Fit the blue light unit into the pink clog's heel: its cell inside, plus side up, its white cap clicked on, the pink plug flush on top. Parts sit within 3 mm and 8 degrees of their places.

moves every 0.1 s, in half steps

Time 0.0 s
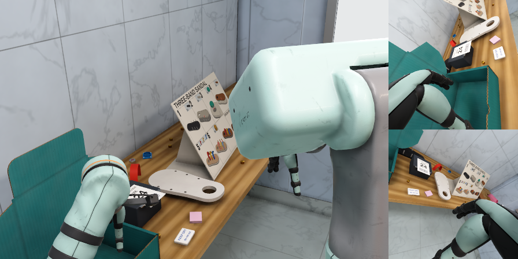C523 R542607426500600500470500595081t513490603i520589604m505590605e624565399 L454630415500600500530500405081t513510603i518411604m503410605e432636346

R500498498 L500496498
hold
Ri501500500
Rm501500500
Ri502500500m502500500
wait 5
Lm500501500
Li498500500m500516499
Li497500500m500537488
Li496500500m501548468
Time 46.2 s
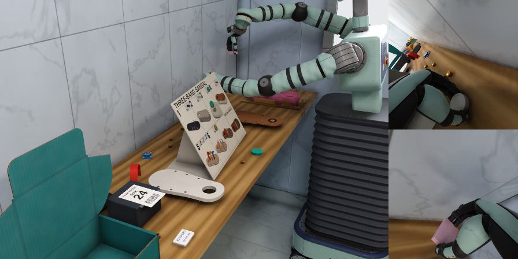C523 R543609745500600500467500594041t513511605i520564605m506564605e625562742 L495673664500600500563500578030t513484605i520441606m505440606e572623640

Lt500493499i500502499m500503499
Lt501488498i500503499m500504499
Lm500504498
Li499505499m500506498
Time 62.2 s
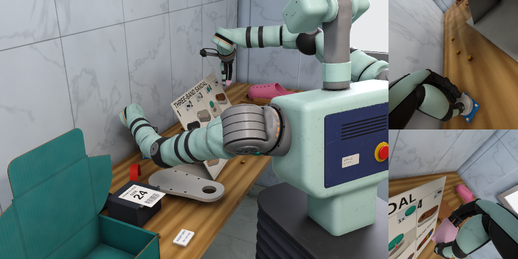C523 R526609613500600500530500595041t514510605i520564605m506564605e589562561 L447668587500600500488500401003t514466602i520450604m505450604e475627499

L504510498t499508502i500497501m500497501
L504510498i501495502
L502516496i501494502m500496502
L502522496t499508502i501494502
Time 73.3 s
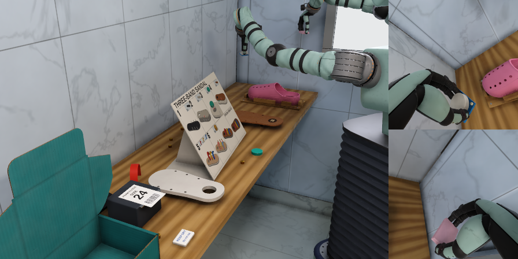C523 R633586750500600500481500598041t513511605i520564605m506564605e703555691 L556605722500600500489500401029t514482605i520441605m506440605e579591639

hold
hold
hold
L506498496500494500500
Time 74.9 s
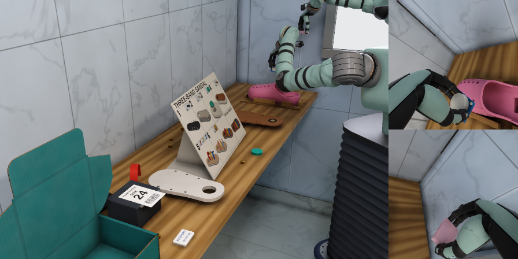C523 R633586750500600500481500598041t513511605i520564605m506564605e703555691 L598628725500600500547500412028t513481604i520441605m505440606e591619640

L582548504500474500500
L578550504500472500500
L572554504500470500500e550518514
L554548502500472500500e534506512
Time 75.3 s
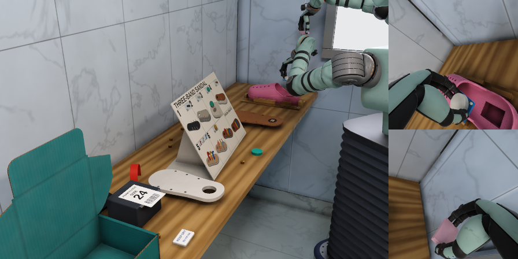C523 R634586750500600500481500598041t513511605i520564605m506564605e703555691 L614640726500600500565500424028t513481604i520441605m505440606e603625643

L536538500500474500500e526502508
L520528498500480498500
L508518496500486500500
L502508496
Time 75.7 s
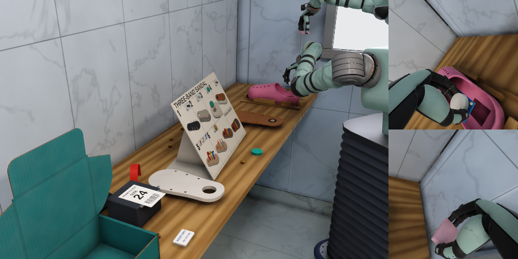C523 R633586750500600500481500598041t513511605i520564605m506564605e703555691 L618646726500600500575500433028t513481604i520441605m505440606e608626644

hold
hold
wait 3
L498496498
L498496500
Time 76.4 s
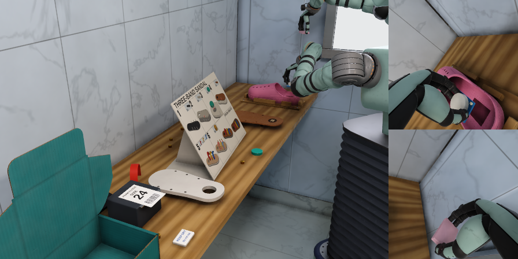C523 R633586750500600500481500598041t513511605i520564605m506564605e703555691 L617647726500600500575500433028t513481604i520441605m505440606e608626644

hold
hold
hold
L500512496502502500500
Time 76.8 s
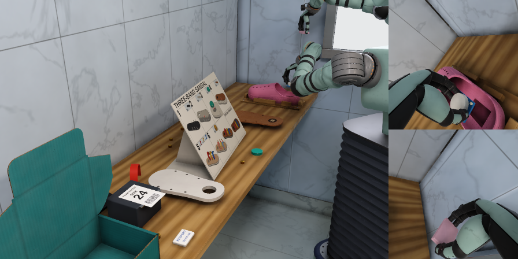C523 R633586750500600500481500598041t513511605i520564605m506564605e703555691 L617647727500600500574500433028t513481604i520441605m505440606e608626645

L500528496
L500538496500504500500
L500540496
L498536496
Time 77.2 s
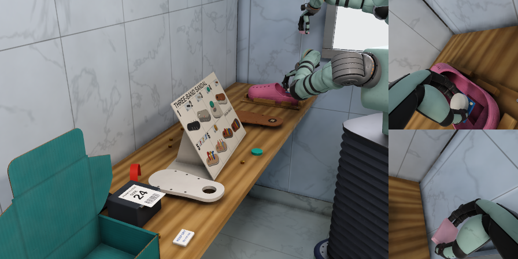C523 R633586750500600500481500598041t513511605i520564605m506564605e703555691 L617656726500600500573500432028t513481604i520441605m505440606e607629642

L500528496t499490498
L500520498
L502512498
hold
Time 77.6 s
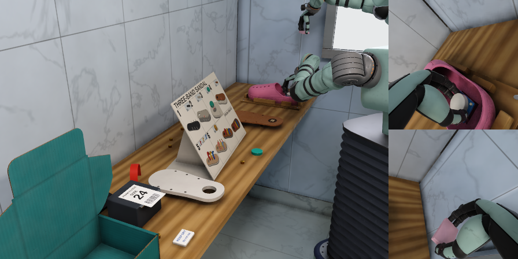C523 R633586750500600500481500598041t513511605i520564605m506564605e703555691 L617660726500600500573500432028t512481604i520441605m505440606e607631641

L500498496
hold
L500496498
hold
L502496498
L502498498
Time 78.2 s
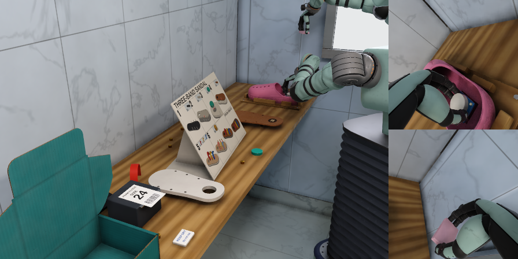C523 R633586750500600500481500598041t513511605i520564605m506564605e703555691 L617661726500600500573500432028t512481604i520441605m505440606e607631641

hold
L502500498
L502502498
L500504498
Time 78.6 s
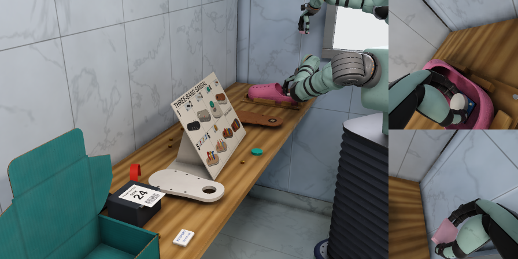C523 R633586750500600500481500598041t513511605i520564605m506564605e703555691 L617662726500600500573500432028t512481604i520441605m505440606e607631641

L500504498
L500502496
L502500496
hold
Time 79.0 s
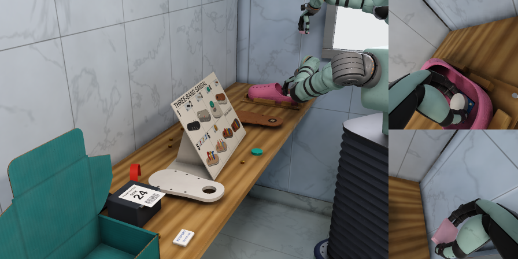C523 R633586750500600500481500598041t513511605i520564605m506564605e703555691 L617663726500600500573500432028t512481604i520441605m505440606e607631641

L500496498
L500496498
hold
Lt501495499i500502500m500503499
Lt501500500i500501500m500501500
L502494498t500501500i500499500m500499500
Lt499501500i500498500m500498500
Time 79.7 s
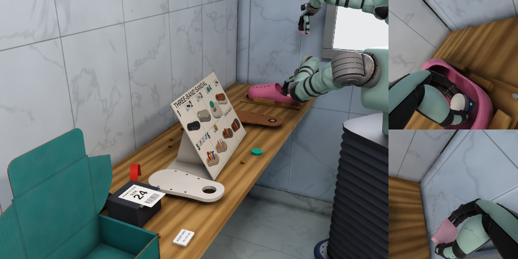C523 R633586750500600500481500598041t513511605i520564605m506564605e703555691 L617663726500600500573500432030t513483605i520440605m505439606e607631641

L500494496t499502500i500497500m500497500
L500494496t500503500i500497500m500497500
L500490498t500502500m500497500
L500484498m500499500
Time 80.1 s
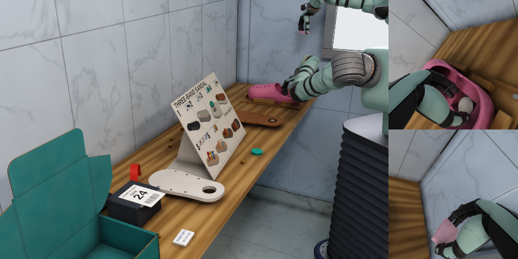C523 R633586750500600500481500598041t513511605i520564605m506564605e703555691 L617661726500600500573500432036t512485604i520437605m505435606e607631641

L502472498i500499500
L502458498e496482508
L500456496
L500460496m500500499
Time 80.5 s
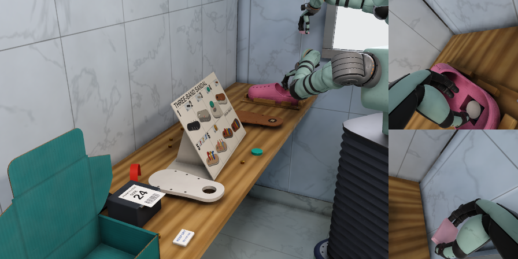C523 R633586750500600500481500598041t513511605i520564605m506564605e703555691 L617654726500600500573500432037t512485604i520436605m505436606e606629642

L502472498
L502486498
hold
hold
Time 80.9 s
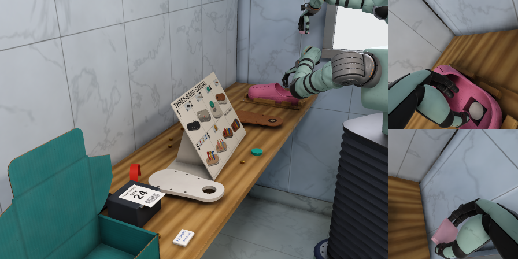C523 R633586750500600500481500598041t513511605i520564605m506564605e703555691 L617651726500600500573500432037t512485604i520436605m505436605e607628643

R500500496500494500500 L498478494
R500504492500486500500 L492456488
R498516488500478500500 L478448472e468486494
R492530482500474500500 L462450454e450496482
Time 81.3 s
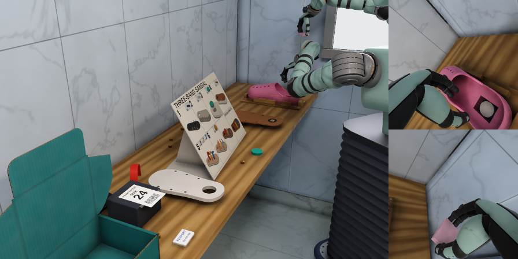C523 R633589749500600500469500595041t513511605i520564605m506564605e706555692 L613643722500600500573501432037t512485604i520436605m505436605e604626643

R484550474500470500500 L444466436e450518466
R478568466500468500500 L432482424e452534450
R476576462500470500500 L428496420e452538442
R476580460500470500500 L430504418e450536436
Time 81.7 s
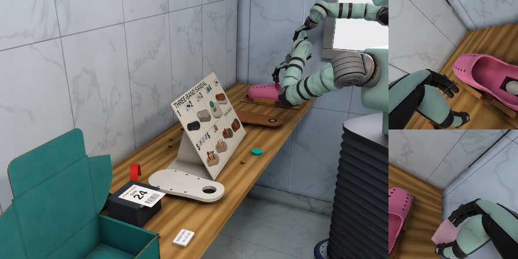C523 R628605742501600501448500585041t513511605i520564605m506564605e711562697 L599640707500600501573501432037t512485604i520436605m505436605e593633632

R476582460500472502500 L430510418
R476580460498474502500 L432514422
R478582460498474500500 L438516428
R478584462500474500500 L446514438
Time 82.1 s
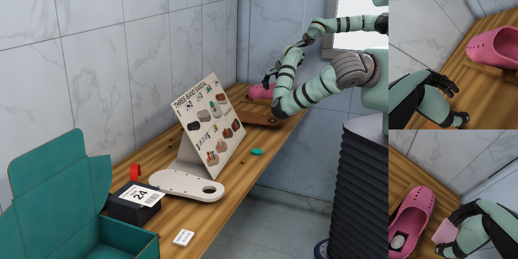C523 R622624733500600500432500573041t513511605i520564605m506564605e711572700 L584644691500600501573501432037t512485604i520436605m505436605e583640616

R478584464500472500500 L460510452
R482582466500470502500 L474506466
R488572474500472502500 L488502482
R492558480500474500500 L498498494
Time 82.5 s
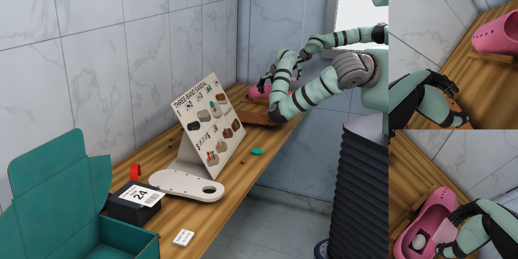C523 R618641727500600500418500557041t513511605i520564605m506564605e710583701 L579645685500600500573500432037t512485604i520436605m505436605e579641608

R496540488498480500500 L502496498500500500500
R500524494500486502500
R502510498
R502500498500498500500
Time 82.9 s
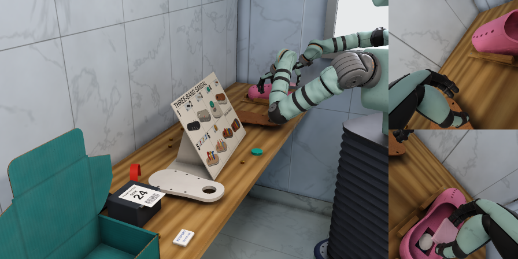C523 R617647726500600500413499549041t513511605i520564605m506564605e709588701 L579645685500600500573500432037t512485604i520436605m505436605e579641608

hold
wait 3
L504496500
hold
hold
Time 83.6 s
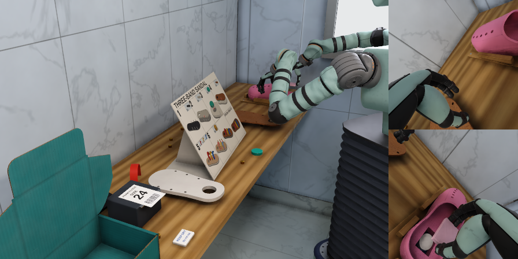C523 R617647726500600500413500549041t513511605i520564605m506564605e709588701 L579645685500600500573500432037t512485604i520436605m505436605e579641608

hold
R502514498500498500500
R500532500500494500500
R500540500500494500500
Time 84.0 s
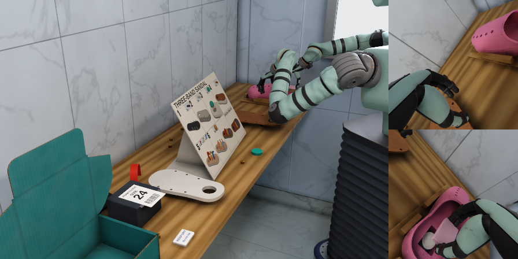C523 R616651726500600500411500547041t513511605i520564605m506564605e708590701 L579645685500600500573500432037t512485604i520436605m505436605e579641608

R500544498500496500500
R500538498
R502530498
R502520498
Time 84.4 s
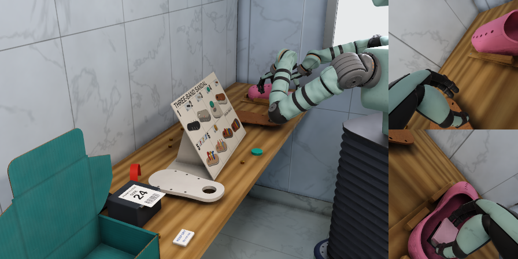C523 R616660726500600500411500545041t513511605i520564605m506564605e707596700 L579645685500600500573500432037t512485604i520436605m505436605e579641608

R502512498
R504506498
hold
R502496498
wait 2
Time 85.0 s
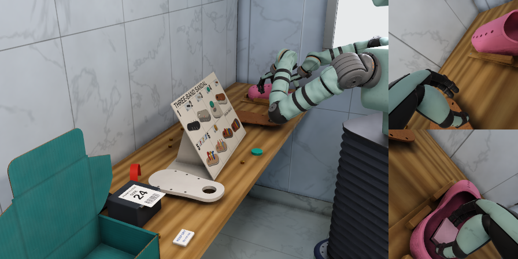C523 R616662726500600500411500546041t513511605i520564605m506564605e707597700 L579645685500600500573500432037t512485604i520436605m505436605e579641608

hold
R502496498
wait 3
R502496498500498500500
R502498498
R502500496
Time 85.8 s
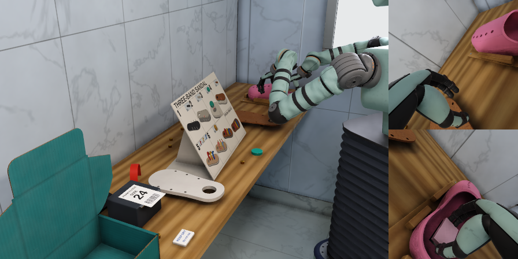C523 R616662726500600500411500545041t513511605i520564605m506564605e706597700 L579645685500600500573500432037t512485604i520436605m505436605e579641608

R504500496
R504502498
hold
R502500498
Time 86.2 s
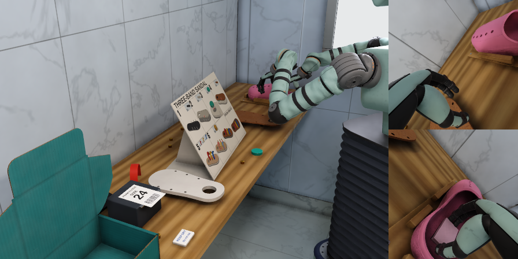C523 R616663726500600500411500545041t513511605i520564605m506564605e706598700 L579645685500600500573500432037t512485604i520436605m505436605e579641608

hold
hold
hold
R502496498t501505500i499498500m500497499
R502494498t500499500i500499500m500499500
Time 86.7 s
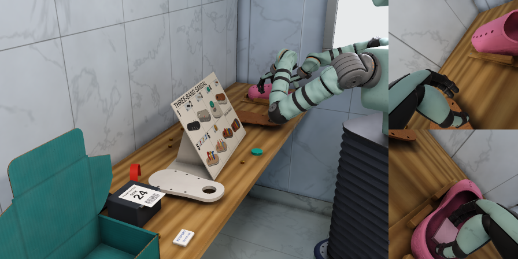C523 R616663726500600500411500545042t513510605i520565605m506564605e706598700 L579645685500600500573500432037t512485604i520436605m505436605e579641608

Ri500501500m500501500
Rt500499500i500502500m500502500
Rt500499500i500503500m500503500
Rt500497500i500503500m500503500
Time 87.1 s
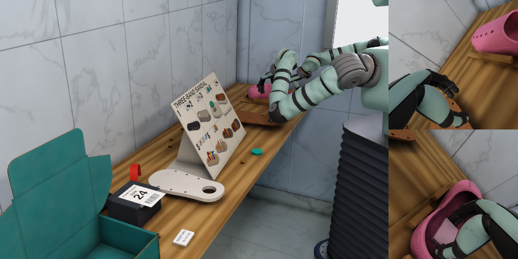C523 R616663726500600500411500545046t513508605i520566605m506566605e706598700 L579645685500600500573500432037t512485604i520436605m505436605e579641608

Rt500498500i500503500m500503500
Rt500499500i500503500m500503500
hold
hold
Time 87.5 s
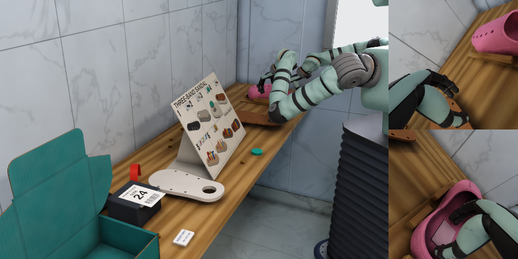C523 R616663726500600500411500545050t513508605i520570606m506570605e706598700 L579645685500600500573500432037t512485604i520436605m505436605e579641608

R504482498t500502500i500499500m500499500
R504468498t500507500i500497500m500496500
R502452498t500516498i500493499m499492498
R504436498t501524495i499488498m499488497
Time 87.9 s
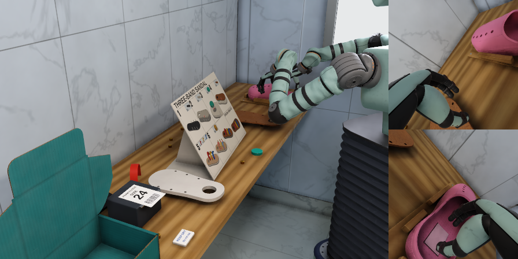C523 R616655726500600500411500545035t513517604i520565605m505564604e707594700 L579645685500600500573500432037t512485604i520436605m505436605e579641608

R506418496t500496500i500502500m500503500
R510408494e516456506
R518414490t499485502
R524424488
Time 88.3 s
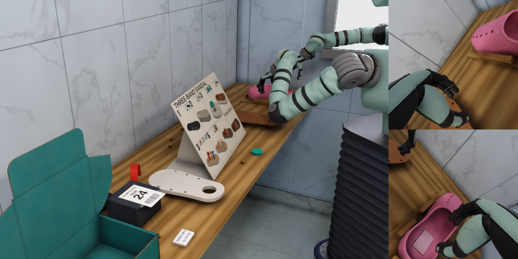C523 R619637725500600500411500545045t513511604i520568605m506568605e711584702 L579645685500600500573500432037t512485604i520436605m505436605e579641608

R524442488
R520460490
R512478494
R506492496
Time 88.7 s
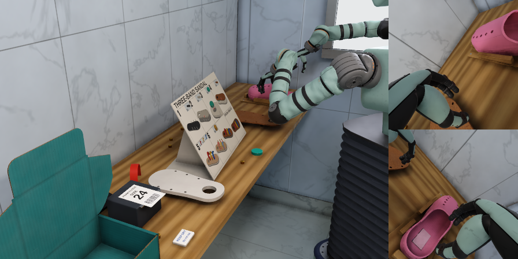C523 R622630723500600500411500545046t513510604i520569605m506569605e716578703 L579645685500600500573500432037t512485604i520436605m505436605e579641608

hold
hold
R502496498
hold
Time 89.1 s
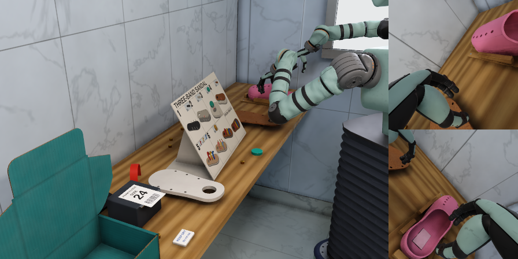C523 R622630723500600500411500545046t513510604i520569605m506569605e716578703 L579645685500600500573500432037t512485604i520436605m505436605e579641608

hold
hold
hold
hold
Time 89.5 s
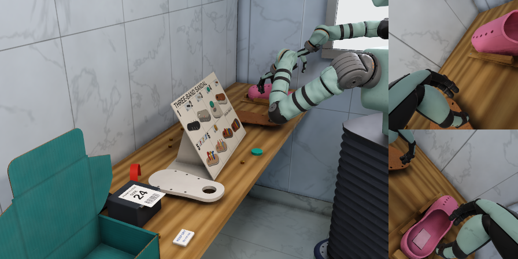C523 R622630723500600500411500545046t513510604i520569605m506569605e716578703 L579645685500600500573500432037t512485604i520436605m505436605e579641608

done
